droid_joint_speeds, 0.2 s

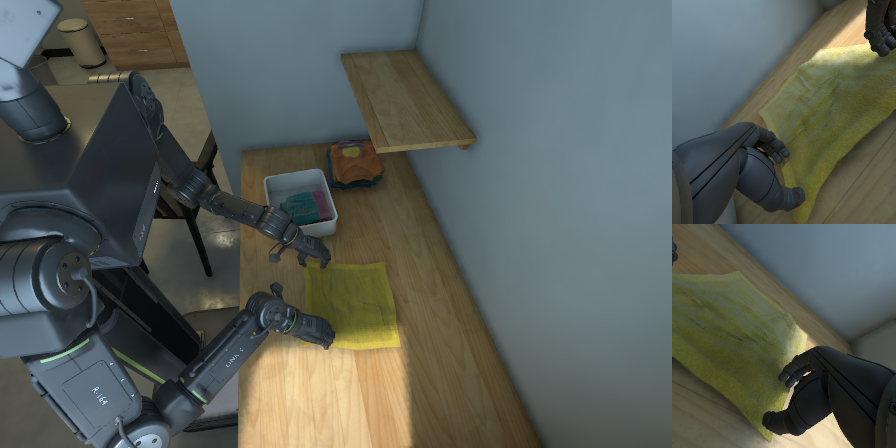R joints 3 32 -41 112 -5 -71 58, 417 -157 29, 0 0 -100, 99 -13 0, 40, tips 13 13 105, 18 66 105, 3 65 105, -11 66 102, -23 68 92. L joints 1 11 -36 104 -8 -67 31, 431 51 28, 0 0 -100, -99 15 0, 40, tips 13 -13 104, 18 -66 105, 4 -66 105, -10 -67 102, -23 -68 92. Torso joints 812. Base. Camera 417 -461 864, 9 62 -78, 99 -13 2

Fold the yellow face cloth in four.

[-0.05, -0.05, 0.00, -0.13, -0.11, 0.14, 0.09, 0.50, 0.000, 0.000, 0.000, 0.000, 0.000, 0.000, 0.000, 0.000, 0.000, 0.000, 0.000, 0.000, 0.000, 0.000, 0.000, -0.01, -0.02, -0.01, -0.15, -0.03, 0.14, 0.03, 0.50, 0.000, 0.000, 0.000, 0.000, 0.000, 0.000, 0.000, 0.000, 0.000, 0.000, 0.000, 0.000, 0.000, 0.000, 0.000, 0.000, 0.000, 0.000, 0.00]
